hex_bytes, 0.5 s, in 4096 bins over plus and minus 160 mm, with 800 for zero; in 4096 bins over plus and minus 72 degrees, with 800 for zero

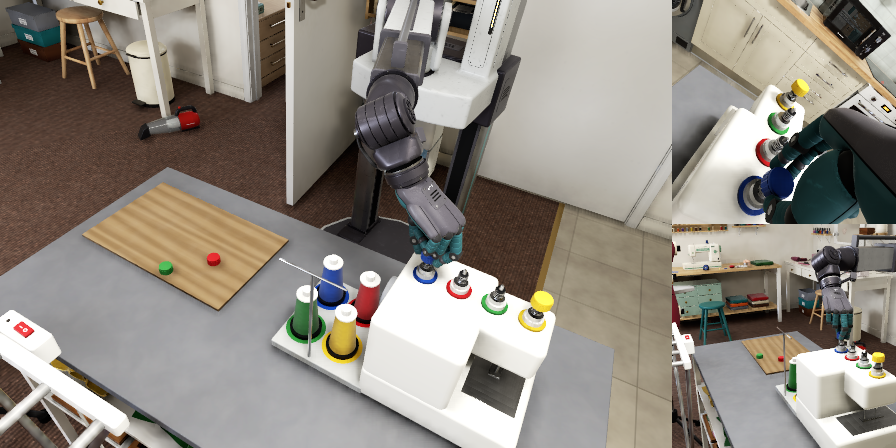R 188 524 550, 0 100 0, 79 0 -61, 22, tips 13 29 122, 24 65 123, 6 65 123, -8 29 72, -16 30 62. Base. Camera 798, 4 65 76, 100 -6 0

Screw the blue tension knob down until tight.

7F38047F67FF807E36ED880480F7F67FE7F47FD8027ED7FB8037F47C17F88017E3800800800
